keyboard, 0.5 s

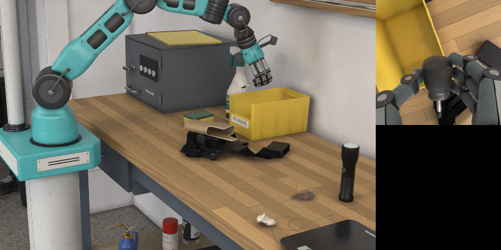R 244 464 1980, 40 91 10, 19 3 -98, 29, tips 0 -23 122, 19 19 123, 0 21 123, -19 16 123. Camera 667, 0 30 95, 100 -1 0

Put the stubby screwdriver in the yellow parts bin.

> d16 f59 w69 k2 q13 j2 x15
